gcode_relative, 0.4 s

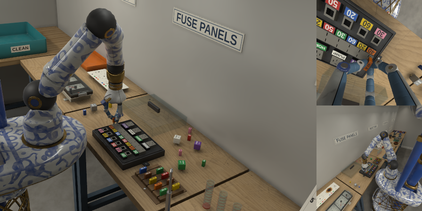R 395 71 81, 0 0 -100, 0 100 0, 2, tips 0 -12 145, 5 6 144, -4 6 145. Base. Camera -241 -1103 874, 52 71 -48, 82 -56 7

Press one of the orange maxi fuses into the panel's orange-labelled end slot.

G91 G1 X1.4 Y-1.0 Z-2.5 A0.4 B-0.2 C-0.5 S52.7
